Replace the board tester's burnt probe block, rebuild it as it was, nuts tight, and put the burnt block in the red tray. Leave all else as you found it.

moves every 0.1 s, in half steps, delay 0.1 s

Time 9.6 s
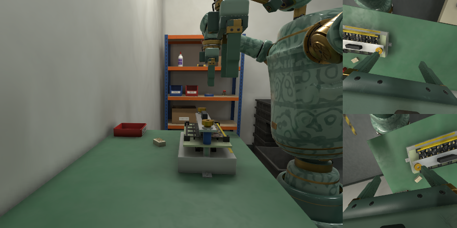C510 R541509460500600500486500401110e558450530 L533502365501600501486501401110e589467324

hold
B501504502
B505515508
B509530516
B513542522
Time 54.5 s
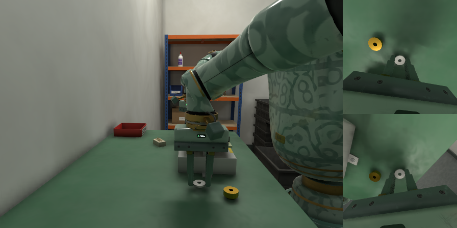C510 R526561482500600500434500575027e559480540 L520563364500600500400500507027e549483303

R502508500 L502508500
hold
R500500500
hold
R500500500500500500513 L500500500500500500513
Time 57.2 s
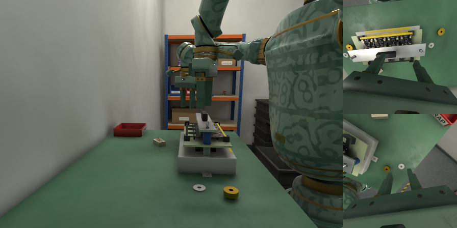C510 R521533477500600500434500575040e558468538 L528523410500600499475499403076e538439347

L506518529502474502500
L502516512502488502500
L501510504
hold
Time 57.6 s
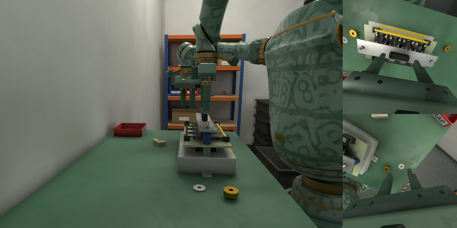C510 R521533477500600500434500575040e558468538 L529526416500600500494500400076e537439352

hold
L502500500
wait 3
L500500500
L500504500
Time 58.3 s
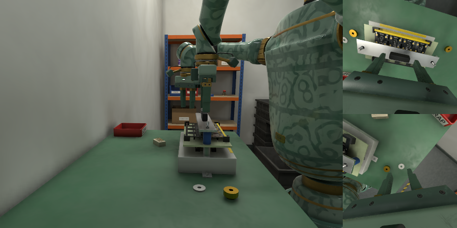C510 R521533477500600500434500575040e558468538 L529527416500600500494500400076e537439352

L502516500
L502528500
L502530500
L502524500
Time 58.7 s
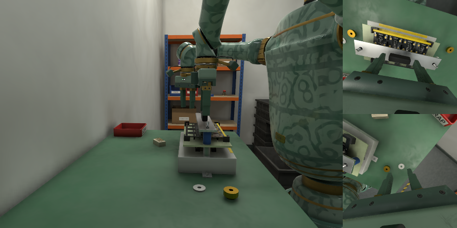C510 R521533477500600500434500575040e558468538 L529531416500600500494500400076e536442353

L502512502
hold
hold
L500500500500500500460
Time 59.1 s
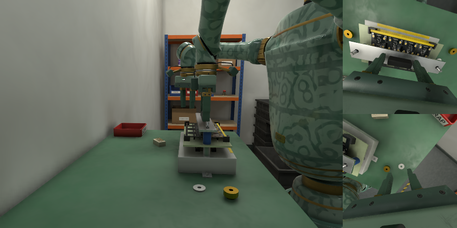C510 R521533477500600500434500575040e558468538 L530533416500600500494500400076e535443353

L500500498500500500460
L502500500500500500460
L502500500500500500490
L502500500500500500490
L500500500500500500490
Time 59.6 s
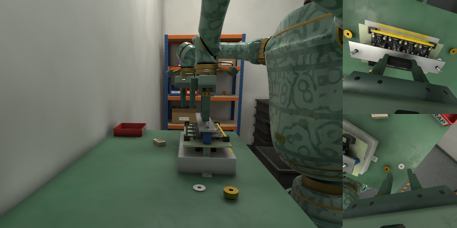C510 R521533477500600500434500575040e558468538 L529533416500600500494500400059e535443353

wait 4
L500488500
L500478500
L502468500
L500462500
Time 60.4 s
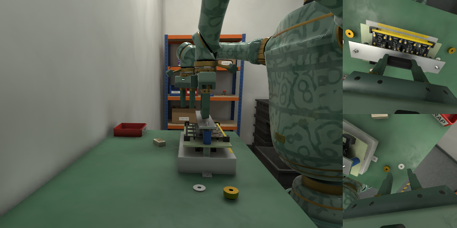C510 R521533477500600500434500575040e558468538 L529529416500600500494500400059e536441352

L493458495
L479460488
L454474475
L431488463
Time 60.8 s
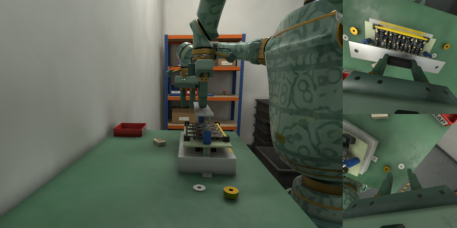C510 R521533477500600500434500575040e558468538 L524522413500600500493500400059e538439348

L413496454
L402498449
L399498447
L402502449
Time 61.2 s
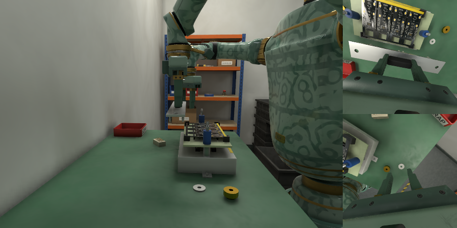C510 R521533477500600500434500575040e558468538 L504522402501600500493500400059e536445341

L413514454
L431530463
L454556477
L475580489
